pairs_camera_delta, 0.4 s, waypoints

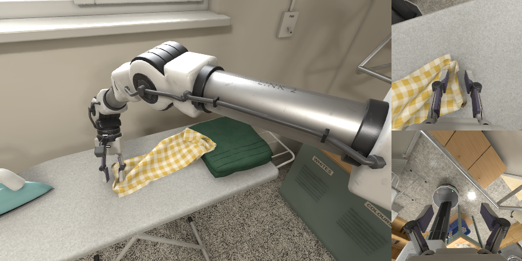R 889 -128 413, -4 76 64, 94 26 -24, 96. L -258 145 655, -1 97 26, -100 2 -9, 35. Camera 1461, 4 -76 -64

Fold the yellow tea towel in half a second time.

R: position x=+0 y=+0 z=+0 rotation rx=+0.1 ry=+0.0 rz=+0.0 | L: position x=-1 y=-3 z=-3 rotation rx=+0.3 ry=-0.1 rz=+0.2 grip=+5
